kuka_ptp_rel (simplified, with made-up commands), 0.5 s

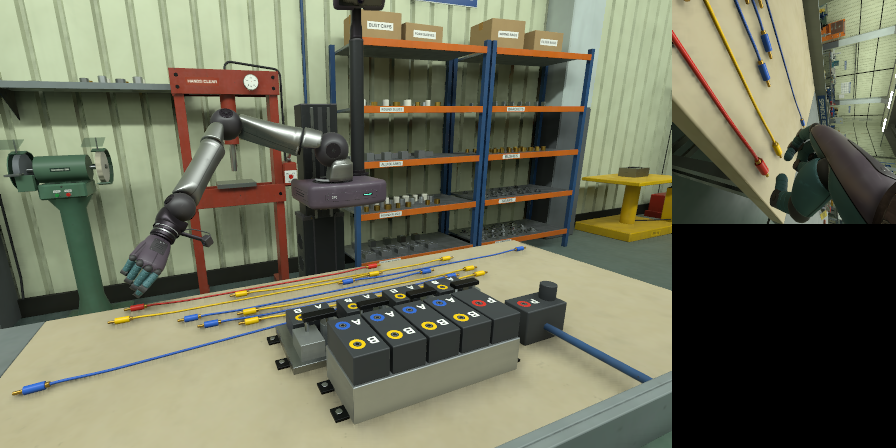R joints 105 75 49 84 47 -4 -163, 313 -600 863, 0 -62 -79, 100 0 0, 10, tips 17 29 106, 18 65 108, 6 44 74, -10 40 66, -21 39 60. Torso joints 744. Base. Camera 1193 -436 1212, -90 35 -25, 37 93 -3

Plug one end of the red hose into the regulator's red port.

PTP_REL {A1 -0.16, A2 0.00, A3 -0.19, A4 -0.17, A5 -0.82, A6 0.15, A7 0.93}
GRIP(9.6)
SET_torso({t1 -1.1})
